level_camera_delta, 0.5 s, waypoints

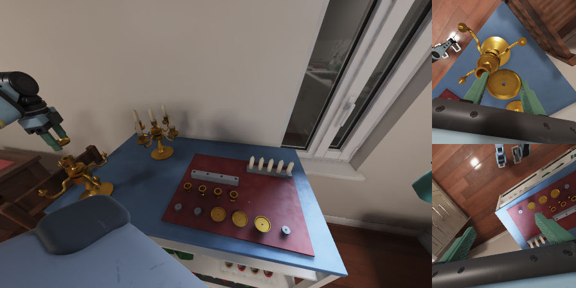R 250 109 52, 0 100 0, -86 0 50, 110. L -584 319 440, 4 100 -1, -37 3 93, 55. Base. Head 30 36. Camera 589, 0 59 80, 100 0 0

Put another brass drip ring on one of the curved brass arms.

R500500500 L451557514500496501490
